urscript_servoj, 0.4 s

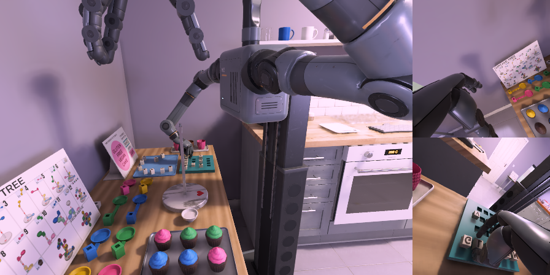R joints 13 84 -62 84 -72 73 21, 252 -426 40, 0 0 -100, -87 49 0, 15, tips 17 24 124, 25 66 125, 6 44 65, -13 42 58. L joints -23 81 66 122 95 -97 20, 391 463 571, 0 0 -100, -100 0 0, 96, tips 17 13 122, 29 -106 123, 6 -107 125, -18 -107 121. Torso joints 791. Base. Camera 395 752 549, -21 -93 -31, -97 23 -3
servoj([0.2231, 1.4599, -1.0836, 1.4731, -1.2619, 1.2823, 0.3707]) # right
rq_move(216) # right
set_thumb([0.017, 0.024, 0.124]) # right
set_index([0.025, 0.066, 0.125]) # right
set_middle([0.006, 0.044, 0.065]) # right
set_ring([-0.013, 0.042, 0.058]) # right
servoj([-0.3985, 1.4171, 1.1602, 2.1279, 1.6524, -1.6881, 0.3525]) # left
rq_move(0) # left
set_thumb([0.017, 0.013, 0.122]) # left
set_index([0.029, -0.106, 0.123]) # left
set_middle([0.006, -0.107, 0.125]) # left
set_ring([-0.018, -0.107, 0.121]) # left
set_torso([0.791])
set_base([0.000, 0.000, 0.0000])

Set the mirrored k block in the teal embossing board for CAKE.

servoj([0.2272, 1.5137, -1.0664, 1.5321, -1.2445, 1.3009, 0.3880]) # right
rq_move(212) # right
set_thumb([0.017, 0.022, 0.124]) # right
set_index([0.026, 0.069, 0.125]) # right
set_middle([0.006, 0.044, 0.074]) # right
set_ring([-0.013, 0.040, 0.065]) # right
set_base([0.000, 0.000, 0.0001])
